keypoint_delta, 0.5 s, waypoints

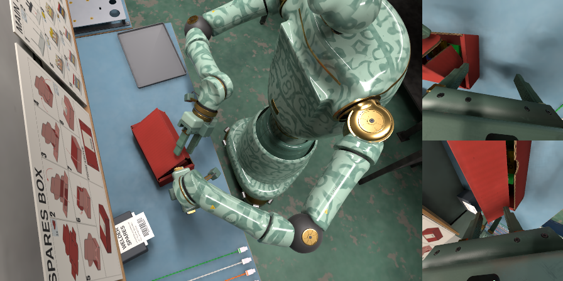R 16 867 332, -38 70 -61, 65 67 36, 46. L 16 929 224, -9 97 21, 32 23 -92, 101. Base. Camera 993, 10 92 39, 99 -11 0

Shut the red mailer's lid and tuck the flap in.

R497508499501499500494495496 L499511504506497495511509489 B500500500
